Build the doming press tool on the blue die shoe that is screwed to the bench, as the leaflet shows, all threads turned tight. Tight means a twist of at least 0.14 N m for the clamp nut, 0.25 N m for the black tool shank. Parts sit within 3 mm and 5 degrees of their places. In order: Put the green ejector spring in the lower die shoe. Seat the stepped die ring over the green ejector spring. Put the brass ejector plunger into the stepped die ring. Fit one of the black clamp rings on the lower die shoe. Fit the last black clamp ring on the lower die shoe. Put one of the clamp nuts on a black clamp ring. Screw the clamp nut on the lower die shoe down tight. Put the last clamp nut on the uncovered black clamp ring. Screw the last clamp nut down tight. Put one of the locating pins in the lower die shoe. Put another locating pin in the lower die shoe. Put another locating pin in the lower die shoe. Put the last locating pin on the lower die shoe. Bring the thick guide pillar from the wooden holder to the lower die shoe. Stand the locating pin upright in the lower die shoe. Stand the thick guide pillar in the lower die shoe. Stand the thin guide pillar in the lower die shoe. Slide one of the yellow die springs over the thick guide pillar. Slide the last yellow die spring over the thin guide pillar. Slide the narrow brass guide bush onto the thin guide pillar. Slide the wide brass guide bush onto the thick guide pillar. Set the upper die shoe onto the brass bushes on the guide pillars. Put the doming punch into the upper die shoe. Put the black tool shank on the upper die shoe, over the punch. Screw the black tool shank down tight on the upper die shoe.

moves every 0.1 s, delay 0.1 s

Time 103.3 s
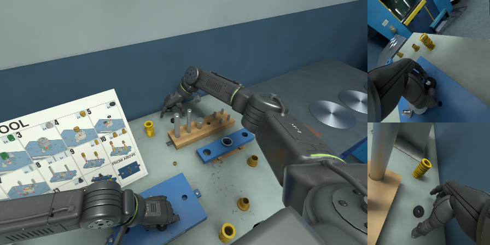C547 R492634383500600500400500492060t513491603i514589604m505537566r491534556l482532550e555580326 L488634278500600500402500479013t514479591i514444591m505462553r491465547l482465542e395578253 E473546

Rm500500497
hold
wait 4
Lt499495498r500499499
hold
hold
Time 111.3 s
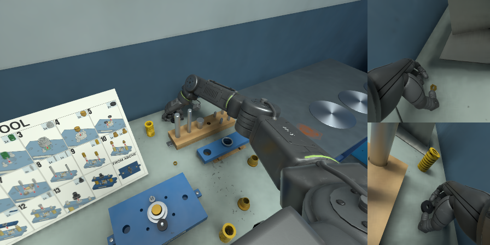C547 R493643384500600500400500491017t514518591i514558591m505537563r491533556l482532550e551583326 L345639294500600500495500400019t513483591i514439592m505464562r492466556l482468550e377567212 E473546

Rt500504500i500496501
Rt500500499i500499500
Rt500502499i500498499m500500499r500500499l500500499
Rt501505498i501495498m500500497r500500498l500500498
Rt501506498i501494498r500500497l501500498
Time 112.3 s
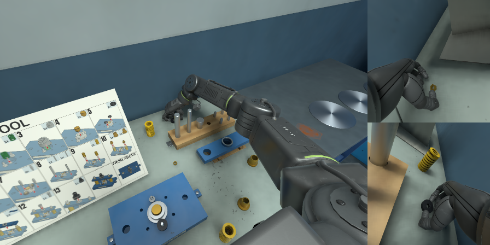C547 R493643384500600500400500491012t515521590i514556591m505537558r492533551l482533547e551583326 L345639294500600500495500400019t513483591i514439592m505464562r492466556l482468550e377567212 E473546

R501474499501499501500t499505498i501492497m500500497r500500498l500501498
R502459499501498501500
R501445498500496501500
R502434499500495500500m500501498r500501498l500501499e507470508
R501428498500495500500e505467508
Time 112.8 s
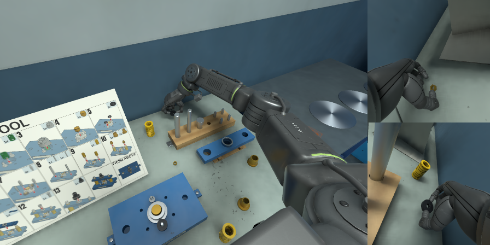C547 R493629384500600501401500489012t515522590i514556592m505537554r492533549l482534544e555579327 L345639294500600500495500400019t513483591i514439592m505464562r492466556l482468550e377567212 E473546

R501426497500494500500e502459509
R499427493500494500500e502457507
R494438480499493500500r500501499l500501499e507458504
R489454464499492500500e515469500
R484481449499492500500e521485497
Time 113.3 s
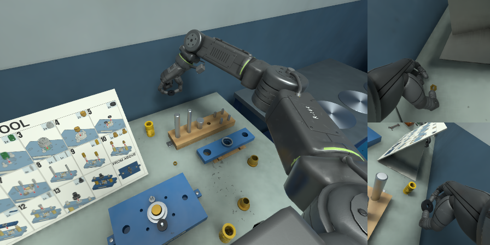C547 R492602381500600501402500481013t515522590i514556592m505538553r492535547l482535543e559564329 L345640294500600500495500400019t513483591i514439592m505464562r492466556l482468550e377567212 E473546

R481504440499492500500
R481521435499493500500r500501500
R483528433499493500500
R486529431499493501500
R489528430499494501500
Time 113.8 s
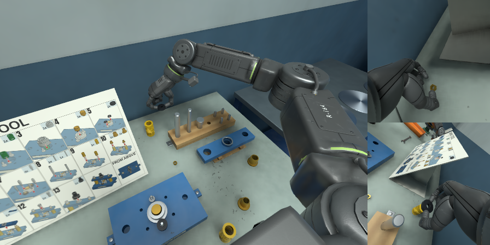C547 R484604358501600501404501471013t515522590i514556592m505538553r492536547l481535543e568561328 L345639294500600500495500400019t513483591i514439592m505464562r492466556l482468550e377567212 E473546

R492525429499494501500
R494524428499494501500
R496522427499494501500
R498522426499494500500
R500520426499495500500
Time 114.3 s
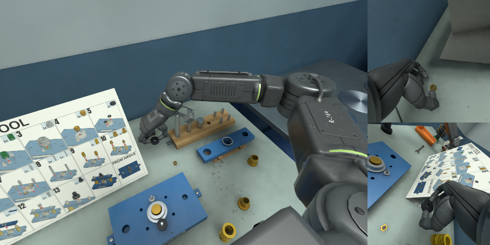C547 R480614330500600501407500463013t515522590i514556592m505538553r492536547l481535543e573565326 L345639294500600500495500400019t513483591i514439592m505464562r492466556l482468550e377567212 E473546

R501520426499494500500
R501519428499494501500e494510500
R501520432499494501500
R501522447
R501523464499497500500
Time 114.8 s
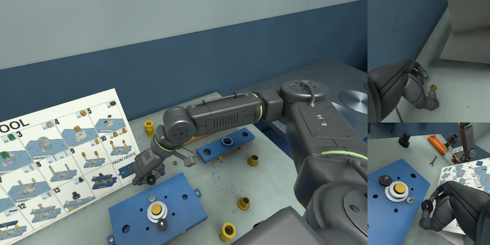C547 R480623302500600501410501456013t515522590i514556592m505538553r492536547l481535543e573570325 L345639294500600500495500400019t513483591i514439592m505464562r492466556l482468550e377567213 E473546

R501517481
R501510492
hold
R501501499500499501500
hold
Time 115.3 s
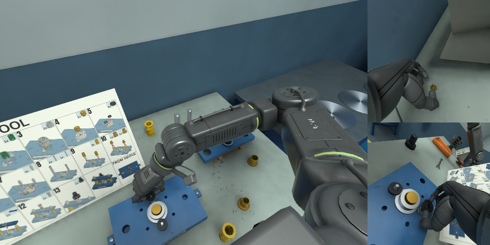C547 R479628295500600500411500455013t515522590i514556592m505538553r492536547l481535543e570574325 L345639294500600500495500400019t513483591i514439592m505464562r492466556l482468550e377567213 E473546

hold
Rt499504498
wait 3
R501500500
hold
hold
